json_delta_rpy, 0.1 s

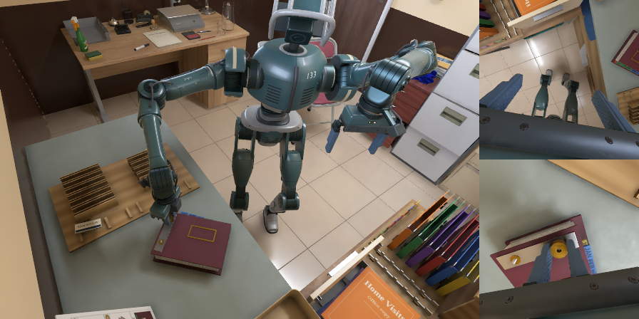R 507 -421 83, 0 0 -100, -94 33 0, 24. L 492 86 420, 0 0 -100, 0 -100 0, 110. Base. Camera 986 -265 889, -68 8 -73, 4 100 8

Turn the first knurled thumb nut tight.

{"right": {"rotation": {"roll": -0.1, "pitch": -0.2, "yaw": -5.7}, "grip": 0.16}}
